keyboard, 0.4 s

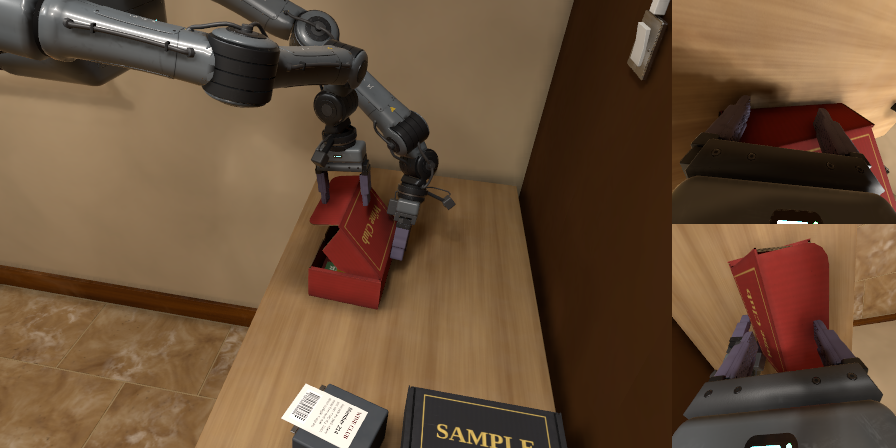R 47 598 966, 14 99 -4, -95 15 26, 79. L 181 753 993, -15 91 -38, -23 -41 -88, 90. Base. Camera 797, 2 57 82, 100 -4 0

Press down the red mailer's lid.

R> a6 f43 w1 x5 L> f1
